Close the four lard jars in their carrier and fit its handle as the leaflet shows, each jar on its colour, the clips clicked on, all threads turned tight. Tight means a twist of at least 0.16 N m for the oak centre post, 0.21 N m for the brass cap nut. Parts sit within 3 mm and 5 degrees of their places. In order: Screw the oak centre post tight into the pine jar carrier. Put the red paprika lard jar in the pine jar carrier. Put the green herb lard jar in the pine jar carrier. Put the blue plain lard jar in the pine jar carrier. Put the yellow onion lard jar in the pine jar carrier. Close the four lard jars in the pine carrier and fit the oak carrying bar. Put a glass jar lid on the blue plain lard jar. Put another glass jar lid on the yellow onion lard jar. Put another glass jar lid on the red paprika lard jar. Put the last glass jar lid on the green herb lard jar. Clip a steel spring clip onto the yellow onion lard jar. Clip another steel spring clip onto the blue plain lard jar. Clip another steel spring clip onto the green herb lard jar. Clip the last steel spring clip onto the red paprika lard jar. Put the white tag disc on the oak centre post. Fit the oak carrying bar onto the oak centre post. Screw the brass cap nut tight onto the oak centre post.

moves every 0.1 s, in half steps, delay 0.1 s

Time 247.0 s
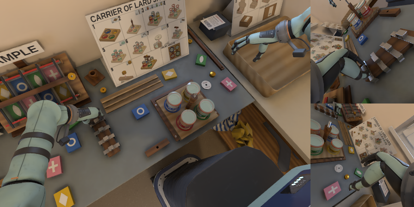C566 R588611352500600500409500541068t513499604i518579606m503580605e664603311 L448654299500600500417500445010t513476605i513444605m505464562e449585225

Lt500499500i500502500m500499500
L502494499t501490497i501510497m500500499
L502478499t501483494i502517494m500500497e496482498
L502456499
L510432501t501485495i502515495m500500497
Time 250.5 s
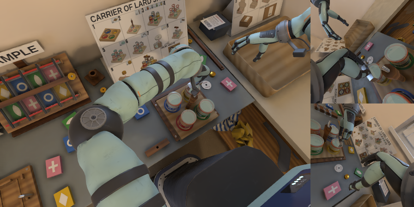C566 R588611352500600500409500541068t513499604i518579606m503580605e664603312 L545630332501600503415502448006t512473604i513447605m505463558e477570267

L500524496t500498500i500503499m499500500
L500520496t500498500i500502499m500500502
L501510497
Lm500500502
Lt500498500i500502500
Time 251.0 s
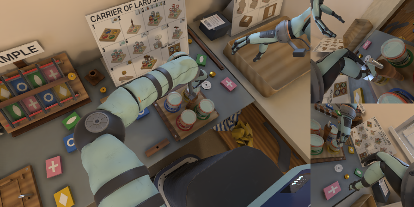C566 R588611352500600500409500541068t513499604i518579606m503580605e664603312 L545636332502600503414503448007t513474605i513446605m505463558e477574267

Lm500500502
hold
hold
L500496496
Lt500499499
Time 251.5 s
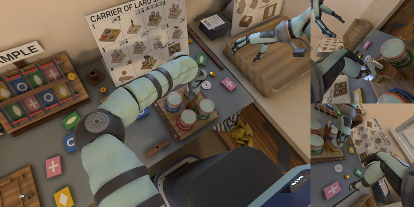C566 R588611352500600500409500541068t513499604i518579606m503580605e664603312 L545635332502600503414503448007t513474605i513446605m505463560e477574267

L498496497
Li500501499m500500501
hold
hold
L500500496t501495499i501506499
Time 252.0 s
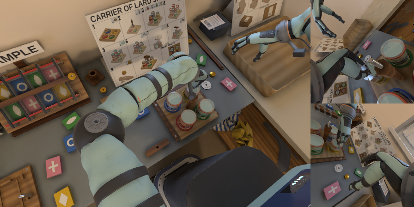C566 R588611352500600500409500541068t513499604i518579606m503580605e664603312 L545635332502600503414503448007t512474604i513446605m505463561e477574267

L500504496t501490497i501511497m500500498
L501504497t502484495i503516495m500500497
L499506498
L498508497t502488496i502512496m500500497
L500510496t501490497i501510497
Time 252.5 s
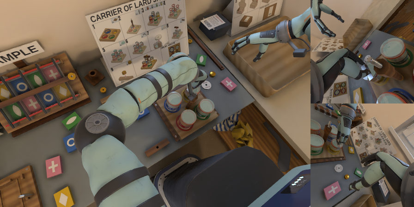C566 R588611351500600500409500541068t513499604i518579606m503580605e664603312 L545636332502600503415503448005t513473604i514447605m506463558e477575267

L501514497t501492498i501509497m500500497
L499516498t501493499i501508498
L498516497i501507498m500500498
Li501508498m500499498
Lt501494499i501507498
Lt501495499i501506499
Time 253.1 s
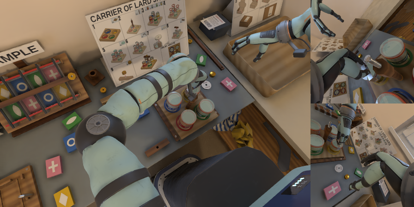C566 R588611351500600500409500541068t513499604i518579606m503580605e664603312 L545636332502600503415503448005t512472604i513447605m506463554e478575267

L499514498t501497499i501504499
L501504497t500499500i500502500
L500496496t500501500i500499500
L498494497t500501500i500499500
Lt500502500i500498500
Lt500502500i500498500
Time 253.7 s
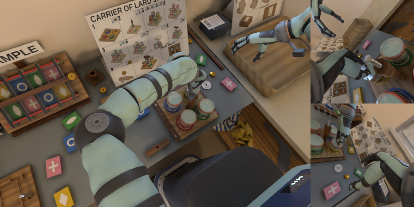C566 R588611352500600500409500541068t513499604i518579606m503580605e664603312 L545636332501600503415503448008t512474604i513445605m506462553e477575267

Lt500504500i500496500
L501496497t500505500i500497500m500501503
Lm500501506
L501492497t501504501i500498500m500501506
L500476496m500500505
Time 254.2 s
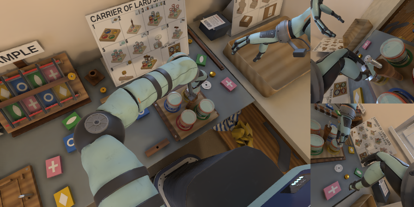C566 R588611352500600500409500541068t513499604i518579606m503580605e664603312 L545636332502600503415503448014t512479604i513441606m506463556e477575267

L491460494m500500504
L463460483t500501500
L436470469e450478465
L418490461498500501500
L407506456
